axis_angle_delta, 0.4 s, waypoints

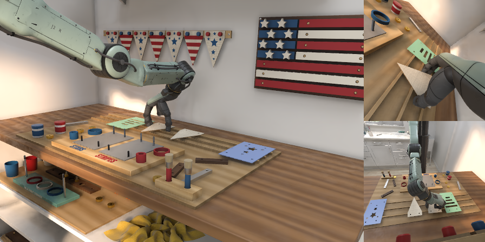R 676 384 28, 8 5 -100, -41 91 2, 82, tips 20 5 148, 31 102 150, 8 110 150, -13 49 74. Base. Camera 159 -825 380, 45 86 -24, 89 -45 2

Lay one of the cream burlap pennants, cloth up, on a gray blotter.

position: -0.4 -0.2 5.8; rotation: 0.45 -0.73 -0.52 0.1; gripper: 6.7; thumb: 0.0 0.5 0.0; index: 0.0 -0.1 0.0; middle: 0.0 -0.2 0.0; ring: 0.0 0.0 0.0
base: 0.0 0.0 0.0
